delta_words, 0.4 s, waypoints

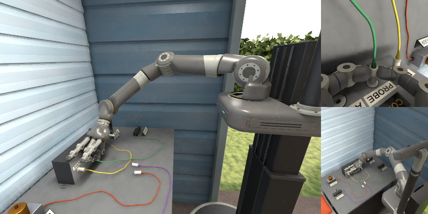R -341 461 577, -20 78 -59, -8 -61 -79, 6, tips 0 -17 156, 30 126 156, 0 12 159, -30 123 158. Base. Camera 509, -1 31 95, 100 2 0

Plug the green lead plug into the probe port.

R left 12 away 2 tipaway 0 close 6t500516491i500499500m500475482r500503497 B501500499
